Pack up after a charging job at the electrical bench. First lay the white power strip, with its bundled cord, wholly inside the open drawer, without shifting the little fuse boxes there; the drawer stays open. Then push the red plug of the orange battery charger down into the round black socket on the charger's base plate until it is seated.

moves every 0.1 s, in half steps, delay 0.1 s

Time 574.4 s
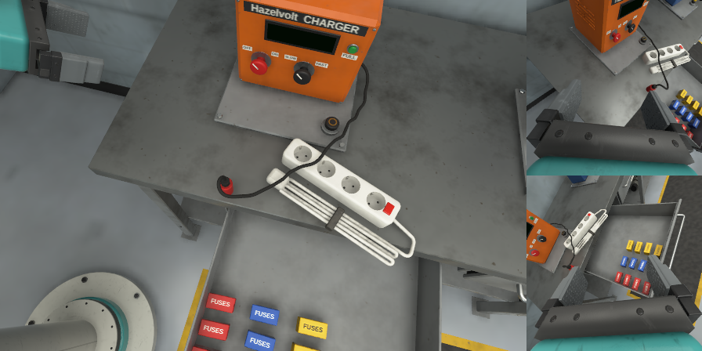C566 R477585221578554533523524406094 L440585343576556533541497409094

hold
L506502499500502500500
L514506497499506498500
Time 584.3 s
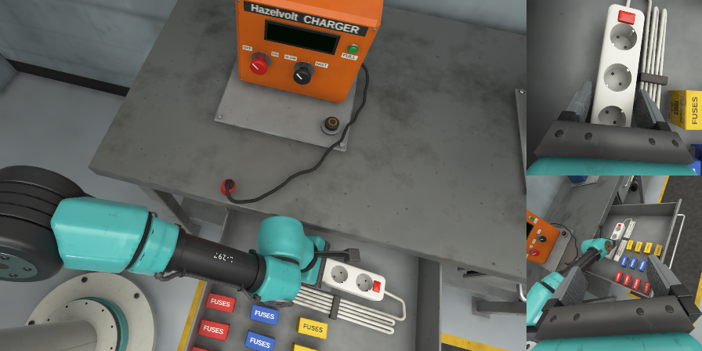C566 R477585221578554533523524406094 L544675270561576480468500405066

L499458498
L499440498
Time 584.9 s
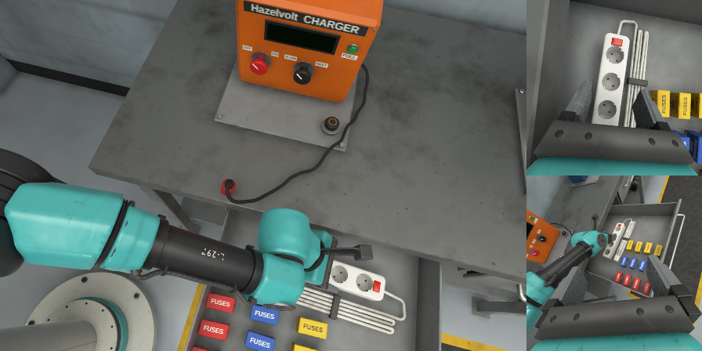C566 R477585221578554533523524406094 L544656268561576480468500405066

L446420501494504494500
L426440501494504497495
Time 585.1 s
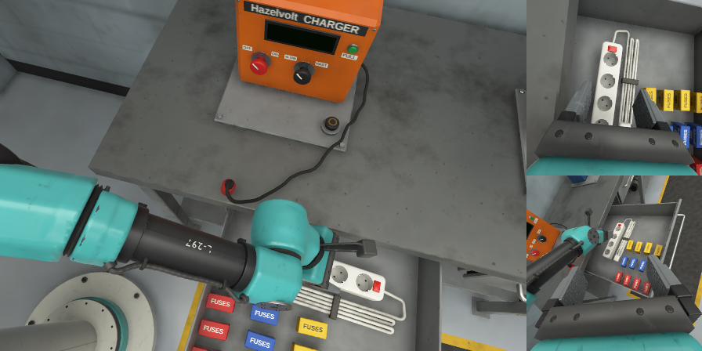C566 R477585221578554533523524406094 L540645268563575478467499406066

L412454504495504498500
L405470505495502498500
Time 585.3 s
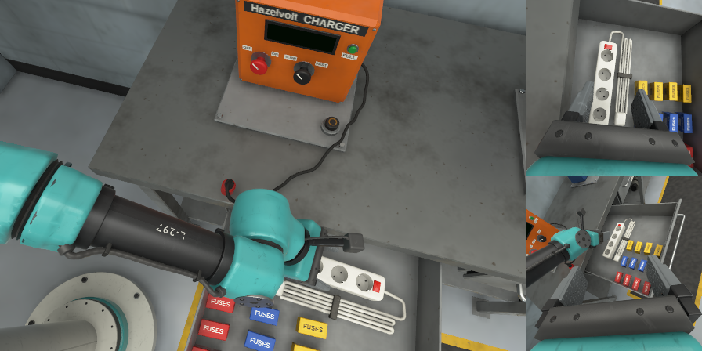C566 R477585221578554533523524406094 L532638268564573475466498406061

L402474507496500497500
L403474509498498496495
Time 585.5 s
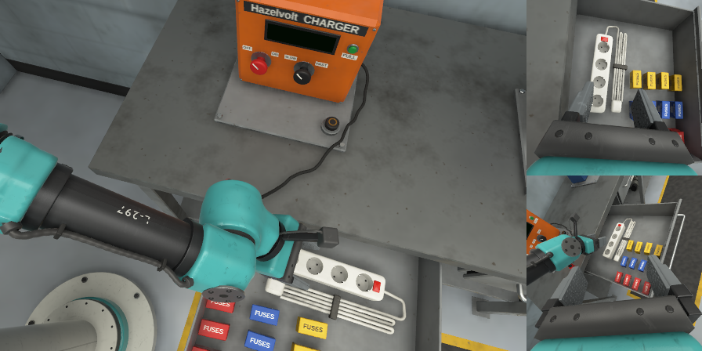C566 R477585221578554533523524406094 L522635269564572473465496406061

L403474509497496495500
L403474509499494494500
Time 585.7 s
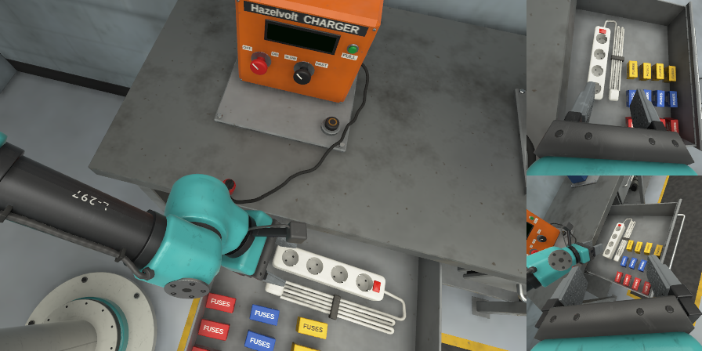C566 R477585221578554533523524406094 L511632270566570473466496406056

L405474509503494494500
L405476514506492494495
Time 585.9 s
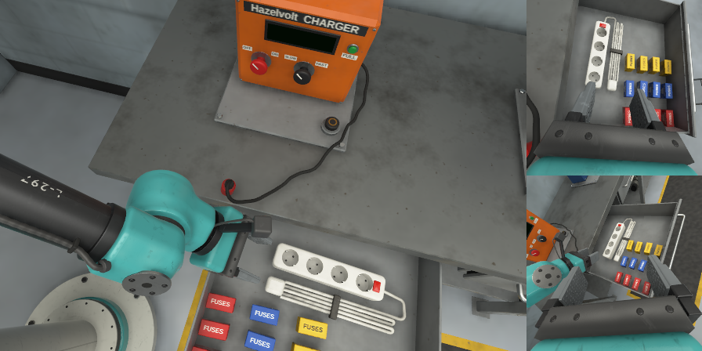C566 R477585221578554533523524406094 L500629271568568475468497405056

L407482525507488496500
L411488541510486497500
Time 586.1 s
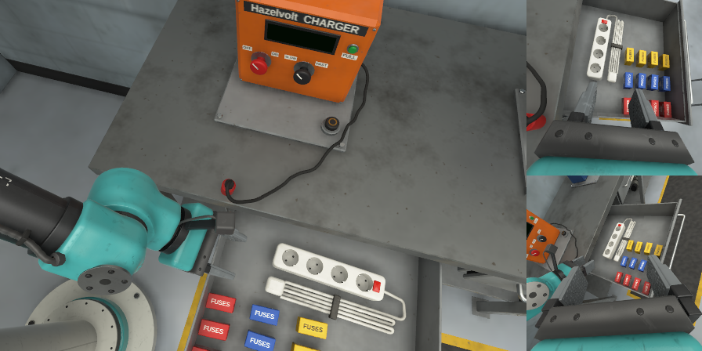C566 R477585221578554533523524406094 L490626272571567478471500404051

L433502565508480498500
L454516588508474498496
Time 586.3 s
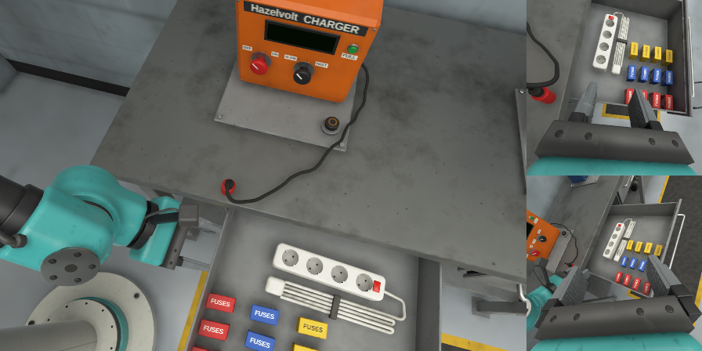C566 R477585221578554533523524406094 L480624276573566484476503403051

L482528598509472500500
L500532595509474500500
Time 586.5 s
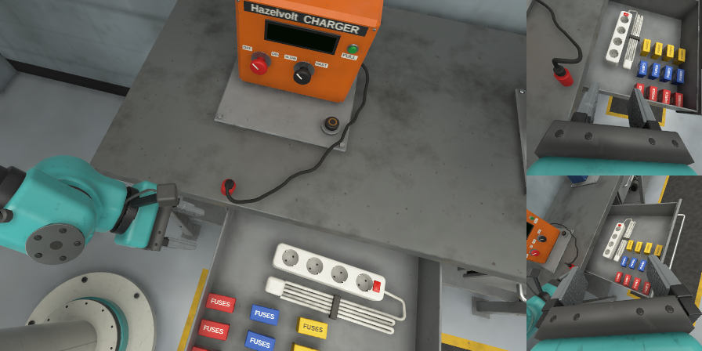C566 R477585221578554533523524406094 L475626285575566493486506401047

L509534586507476501500
L510526570504482500500
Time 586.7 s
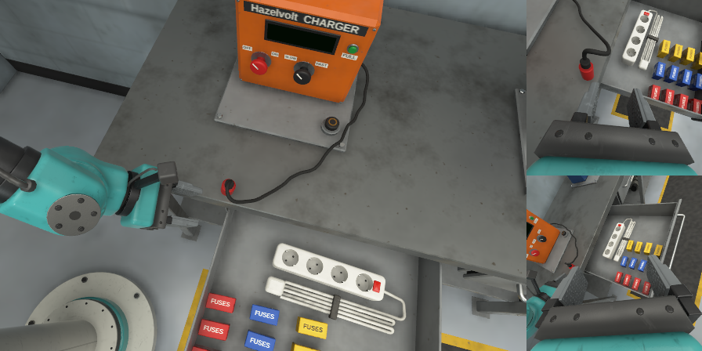C566 R477585221578554533523524406094 L475629296575566503495509401047

L508518545503488501500
L505512527
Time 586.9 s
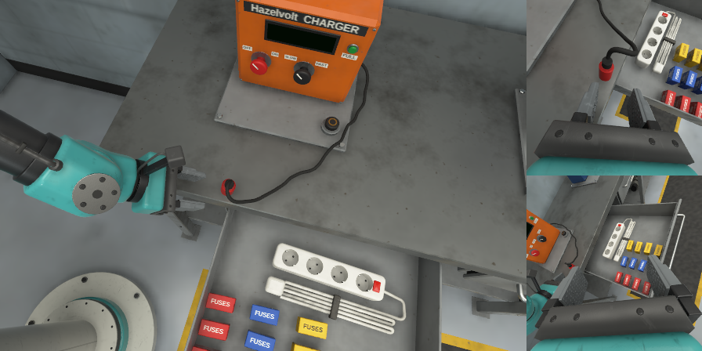C566 R476585221578554533523524406094 L476632304575566509502511401047

L502504512500498500500
hold
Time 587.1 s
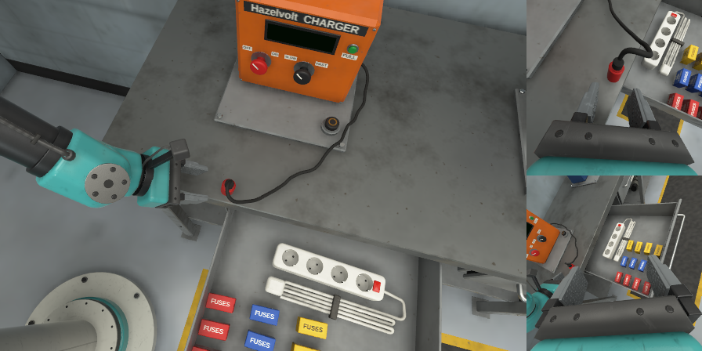C566 R477585221578554533523524406094 L476633307574566511505512401047

hold
hold
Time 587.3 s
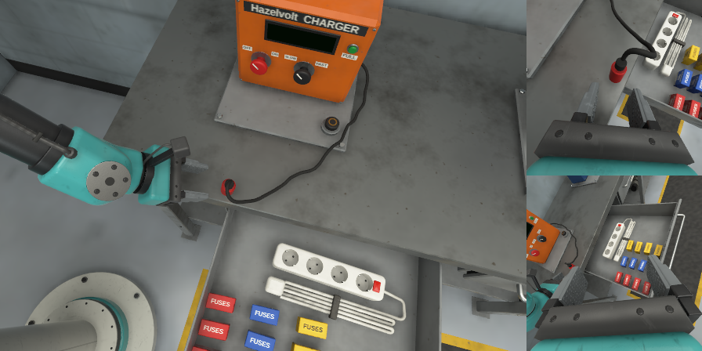C566 R477585221578554533523524406094 L476633307574566511505511401047

L509502500
L520506499
